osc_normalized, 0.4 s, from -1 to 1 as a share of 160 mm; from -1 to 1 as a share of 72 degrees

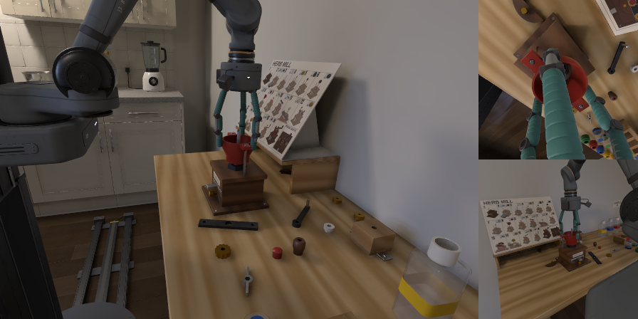R 525 -79 170, 0 0 -100, 100 1 0, 86. Base. Camera 303 -732 381, 31 88 -36, 95 -31 4

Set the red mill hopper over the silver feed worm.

[-0.001, -0.005, -0.069, 0.000, 0.000, 0.000, -0.20, 0.000, 0.000, 0.000]
